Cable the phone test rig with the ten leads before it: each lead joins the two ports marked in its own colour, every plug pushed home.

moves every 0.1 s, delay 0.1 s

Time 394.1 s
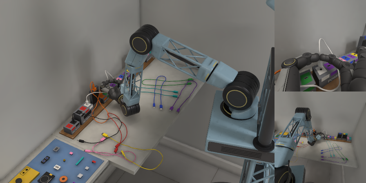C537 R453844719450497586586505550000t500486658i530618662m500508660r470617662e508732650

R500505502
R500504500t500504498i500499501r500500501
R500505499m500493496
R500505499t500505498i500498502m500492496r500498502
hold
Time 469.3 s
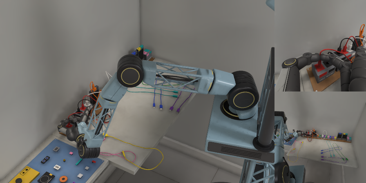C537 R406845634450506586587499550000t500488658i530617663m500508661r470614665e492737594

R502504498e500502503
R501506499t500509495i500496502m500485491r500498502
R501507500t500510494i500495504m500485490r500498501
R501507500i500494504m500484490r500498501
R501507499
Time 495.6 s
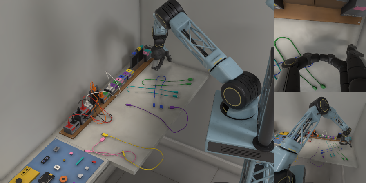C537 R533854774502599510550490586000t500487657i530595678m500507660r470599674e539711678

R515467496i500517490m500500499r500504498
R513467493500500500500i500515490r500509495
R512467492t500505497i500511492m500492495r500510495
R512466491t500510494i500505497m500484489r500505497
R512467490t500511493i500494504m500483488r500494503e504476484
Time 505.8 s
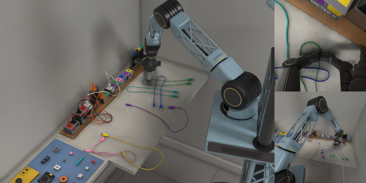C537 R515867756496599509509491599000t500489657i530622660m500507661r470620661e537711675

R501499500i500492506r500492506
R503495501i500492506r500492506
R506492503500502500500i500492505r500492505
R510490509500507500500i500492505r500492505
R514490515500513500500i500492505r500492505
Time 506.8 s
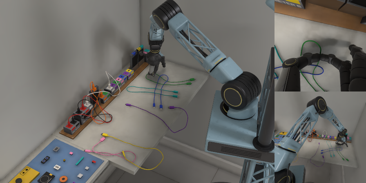C537 R525861767501599511544490589000t500489657i530598675m500507661r470599675e535714676

R515496518500504500500i500497501
R511497513r500498501
R506498508r500498501
hold
hold
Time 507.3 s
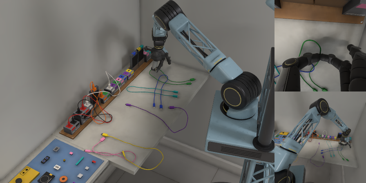C537 R531860774502599510550490586000t500489657i530595676m500507661r470596676e538716679

R500499500
hold
hold
hold
hold
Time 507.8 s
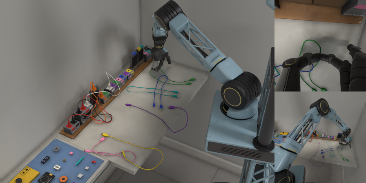C537 R531860775502599511550490586000t500489657i530595676m500507661r470595676e538715679

R502493499
R504484499
R507473497
R509465495
R511461494
R513460493
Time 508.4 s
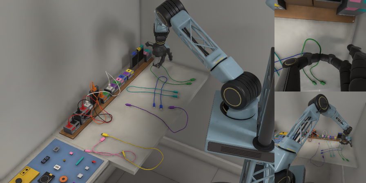C537 R534847773502599511550490586000t500489657i530595676m500507661r470595676e541704674

R514462491e505473484
R514462490e505474483
R513462490e508474483
R514462489
R515462489
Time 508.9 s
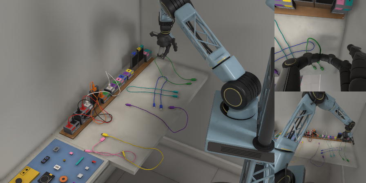C537 R541827769501599511550490586000t500489657i530595676m500507661r470595676e545689665

R515463488
R515464487
R515464487
R515464487
R515464486
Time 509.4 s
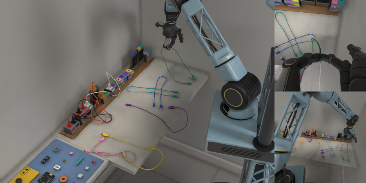C537 R548810763502599511550489586000t500489657i530595676m500507661r470595676e551678658

R516464485
R516465484
R515465484
R514465484
R512464484
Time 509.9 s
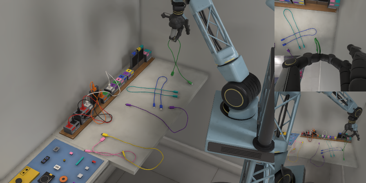C537 R557789754501599511550490586000t500489657i530595676m500507661r470595676e561663644

R509463482
R506463482
R504464481
R502465479499500499500e513485473
R499466477e513485473
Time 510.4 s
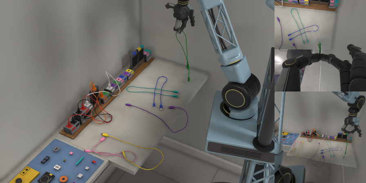C537 R561770745502599511550489586000t500489657i530595676m500507661r470595676e570653630

R495469476
R494474477
R495483482
R495490488
R497496494
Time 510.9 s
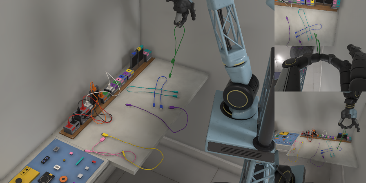C537 R559757734502599511550489586000t500489657i530595676m500507661r470595676e577647619

hold
hold
hold
hold
hold
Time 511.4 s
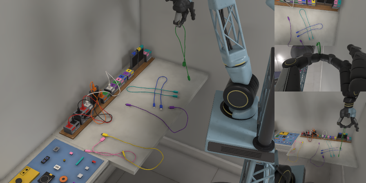C537 R558756733502599511550490586000t500489657i530595676m500507661r470595676e577647619

hold
hold
hold
hold
hold
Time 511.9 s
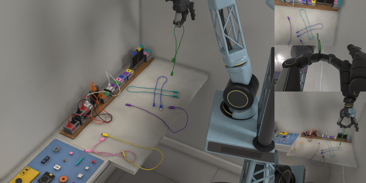C537 R558756733502599510550490586000t500489657i530595676m500507661r470595676e577647619

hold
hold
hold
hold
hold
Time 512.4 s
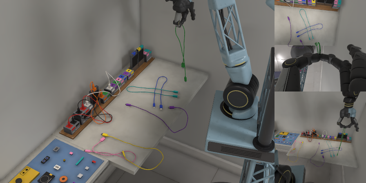C537 R558756733502599510550490586000t500489657i530595676m500507661r470595676e577647619

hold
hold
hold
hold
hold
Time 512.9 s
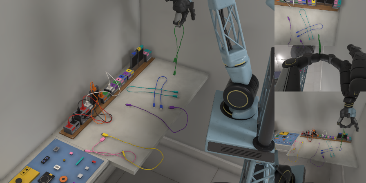C537 R558756733502599510550490586000t500489657i530595676m500507661r470595676e577647619

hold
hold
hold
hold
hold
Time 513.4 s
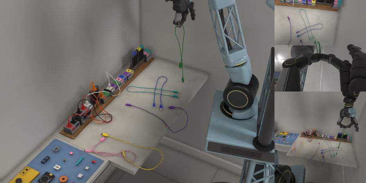C537 R558756733502599510550490586000t500489657i530595676m500507661r470595676e577647619

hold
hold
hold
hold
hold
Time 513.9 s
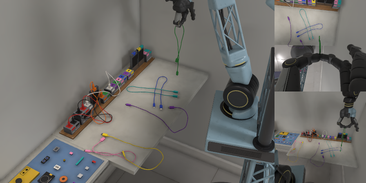C537 R558756733502599510550490586000t500489657i530595676m500507661r470595676e577647619

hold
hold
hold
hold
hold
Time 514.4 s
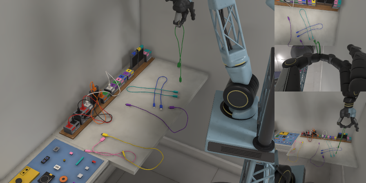C537 R558756733502599510550490586000t500489657i530595676m500507661r470595676e577647619

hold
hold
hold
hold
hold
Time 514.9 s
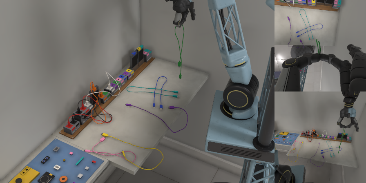C537 R558756733502599510550490586000t500489657i530595676m500507661r470595676e577647619

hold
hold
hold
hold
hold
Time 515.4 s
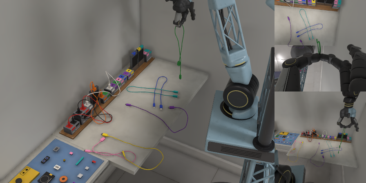C537 R558756733502599510550490586000t500489657i530595676m500507661r470595676e577647619

R496500493
R491500484
R485499472
R481498464499501499500
R479499460498502499500
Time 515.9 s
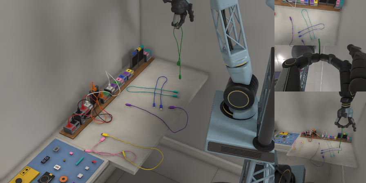C537 R554756725502599510550490586000t500489657i530595676m500507661r470595676e582644612

R478500459498502499500
R478500459497502499500
R479499459497503498500
R478499459497503498500
R478500459496503498500
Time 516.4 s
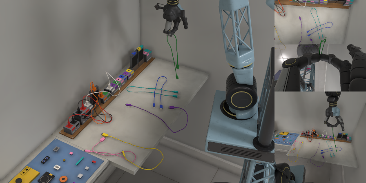C537 R544756705505600507553491584000t500489657i530595676m500507661r470595676e590642605

R479500459496504498500
R479500459496504498500
R479500459496503498500
R480500458496503498500
R480501458496503498500
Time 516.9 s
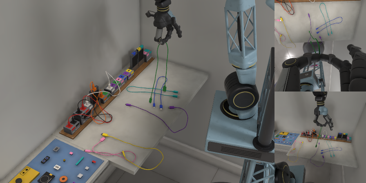C537 R532756681510600501559494581000t500489657i530595676m500507661r470595676e596640600

R480501459496504499500
R480502459497503499500
R480502458497502499500
R481502458497502499500
R482502458498502499500
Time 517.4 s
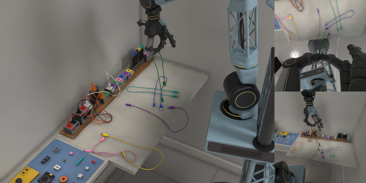C537 R521757659512599496563496578000t500489657i530595676m500507661r470595676e598640598

R482503458498501499500
R483504457
R484505457499501500500
R485507457499502501500
R488512459499503501500
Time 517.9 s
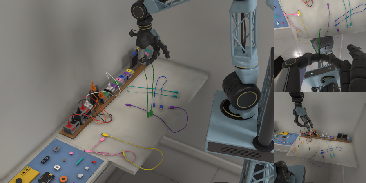C537 R513759636513599494565496576000t500489657i530595676m500507661r470595676e598640596

R492520464499504500500
R500531480500505500500
R506539496500505501500
R511543508499505501500e479504494
R512542514499504500500
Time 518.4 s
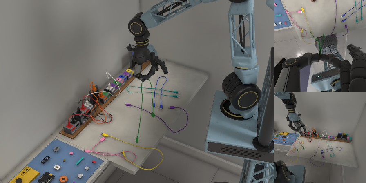C537 R511771624513599493570496571000t500489657i530595676m500507661r470595676e594640594

R511541517500504500500
R511541519
R508540521500502501500
R503540521501501501500
R496538523502501501500
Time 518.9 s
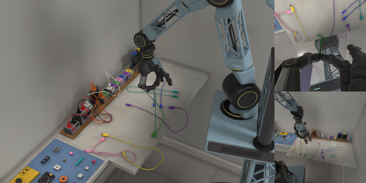C537 R517793633512599491574497567000t500489657i530595676m500507661r470595676e577644592

R491537524503500501500
R486535525505500502500
R483534525506500503500
R481532525507501504500
R480532525507501504500
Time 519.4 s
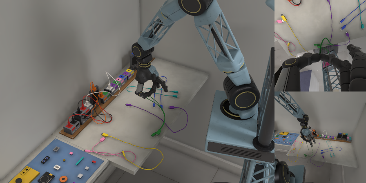C537 R510815647509600498575494566000t500489657i530595676m500507661r470595676e551656596

R479532525507500504500
R478532525508500504500
R478531525508500504500
R477531524508500504500
R477531524507500504500
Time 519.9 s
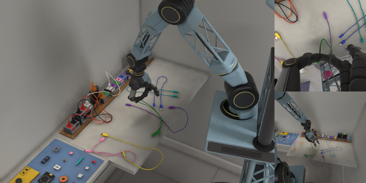C537 R500832661504599510575490565000t500489657i530595676m500507661r470595676e534669601

R477531524506500504500
R477532523506500504500
R477532523505500503500
R477533522503500503500
R478533523502500502500
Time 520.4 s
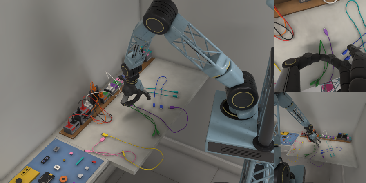C537 R488849673500598519576488564000t500489657i530595676m500507661r470595676e519684609

R481533521
R483531518501500501500
R488524513
R493515508
R498506503
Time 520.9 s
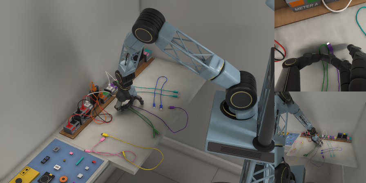C537 R480865683499598521576488564000t500489657i530595676m500507661r470595676e511697617

R499502500
hold
R500501500
hold
hold
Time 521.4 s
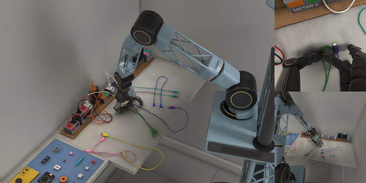C537 R480866683499598521576487564000t500489657i530595676m500507661r470597675e510698616

hold
R502493499
R503484498
R506471495498500501500t500512493m500479485r500498501
R510463492497500499500t500511493m500479486
R512459489497499498500t500512492m500478484
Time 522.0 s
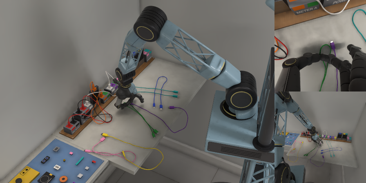C537 R482855681499598519576489564000t500489658i530595676m500507661r470595676e516689614

R513460488496499497500t500513491m500476483
R514461487495499497500
R516461487494499497500e526471494
R516462486493499496500
R517462486493499495500t500514491
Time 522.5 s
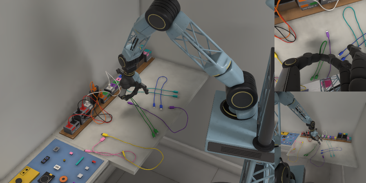C537 R490835674503599511574491566000t500489658i530595676m500507661r470594676e529674609

R517463485492499495500
R517463484492498496500
R518463485493498496500
R518464485493499495500
R518464483493499495500
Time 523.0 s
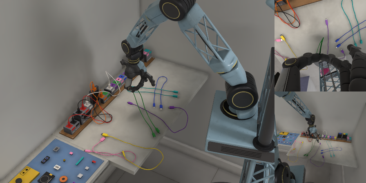C537 R499815666509600499572494569000t500489658i530595676m500507661r470594676e543662605

R519464483494499496500
R519464483495499497500
R519464483496499497500
R518465483496500498500
R519465483497500498500
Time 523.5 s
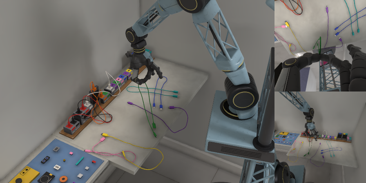C537 R508797657513599491571497570000t500489658i530595676m500507661r470594676e560651600

R519464483
R519464482
R519464482
R517463483
R515463483
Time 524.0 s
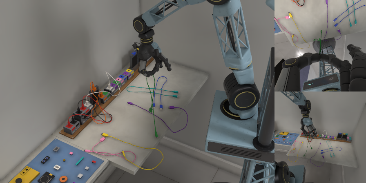C537 R518778648514599490571497570000t500489658i530595676m500507661r470594677e584642597

R512468481
R503489475
R493512471
R487528471
R486533474
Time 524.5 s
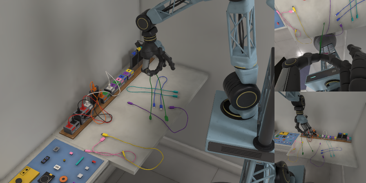C537 R518776635515598490571496570000t500489658i530595676m500507661r470594677e592641596

R487534476
R487535478
R487536480
R486536484500500501500
R486538494501500502500
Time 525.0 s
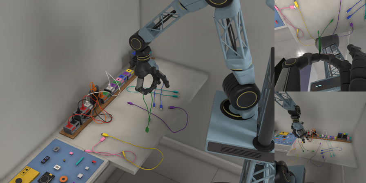C537 R512793625515598490571496570000t500489658i530595676m500507661r470594677e578644592

R486539504502500502500
R486537514504500502500
R485534521505500503500
R485532524505499504500
R484530525506499505500
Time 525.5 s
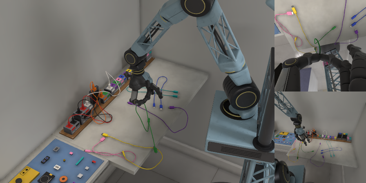C537 R504814631512599496570494571000t500489658i530595676m500507661r470594677e555654592

R483529526506500505500
R482529526507500505500
R482529527507499505500
R482528527507499505500
R482527527507500505500
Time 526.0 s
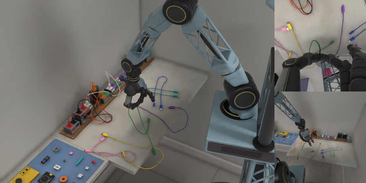C537 R494829645504600507570492571000t500489658i530595676m500507661r470594677e539664595

R482528527507500504500
R482529526507500504500
R482529526506500504500
R482529526505500504500
R482530526504499503500
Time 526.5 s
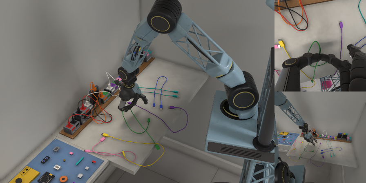C537 R485845659499598517571489570000t500489658i530595676m500507661r470594677e525677601

R483531525503499502500
R484532524502500502500
R485532521
R487530518
R491523512
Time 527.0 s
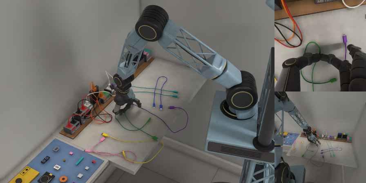C537 R477862670497598520570488570000t500489658i530595676m500507661r470594677e513692612

R495514506
R499506503
hold
hold
hold
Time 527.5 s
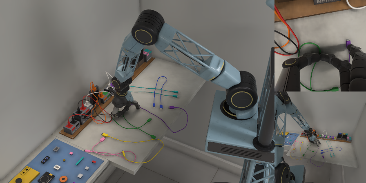C537 R476865672497598521570487570000t500489658i530595676m500507661r470596676e511696613

R500501500
hold
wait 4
R500498502
R499496505
R497495509501500502500
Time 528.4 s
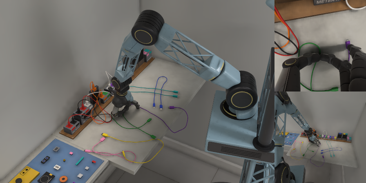C537 R475865673497598521570487570000t500489658i530595676m500507661r470595676e511695613

R496494513502500503500t500512493m500479486
R495496515503499504500m500479485
R496499516504499504500t500513492m500478484
R496503515503499503500
R496505513502500502500t500514491m500477483
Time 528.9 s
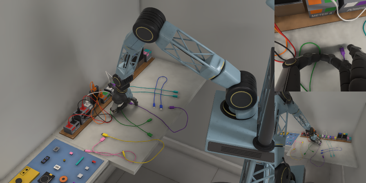C537 R473864680491596526570488570000t500489658i530595676m500507662r470595676e512695617

R497505510501500502500m500476483
R497504506m500476482
R498504503500499501500
hold
hold
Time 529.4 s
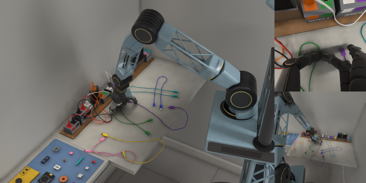C537 R472865683492596527571487569000t500489658i530595676m500507662r470597675e511697617

hold
hold
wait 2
R499502500496500494500t500519486i500501500m500468474r500498501
R498501501494501487500t500520486m500468473
R498500500495501489500t500514490i500508496m500476481r500507497
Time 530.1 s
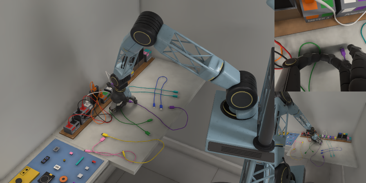C537 R471865683501597524570483569000t500489658i530596676m500507662r470596676e508701613

R500499500498501495500t500501496i500519489m500495492r500519489
Rt500492500i500521487m500509498r500521487
Rt500491501i500519487m500512499r500516489
Rt500491502i500513490m500512501r500513490
Rt500496501m500505501
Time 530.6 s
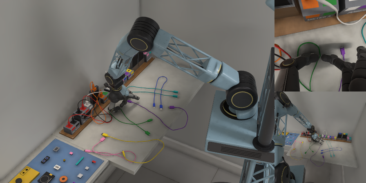C537 R472865683505597522570481569009t500483658i530619662m500515660r470618663e506703612

hold
R500499500t500499500
R501494500m500501500
R503488499m500501500
R505481497
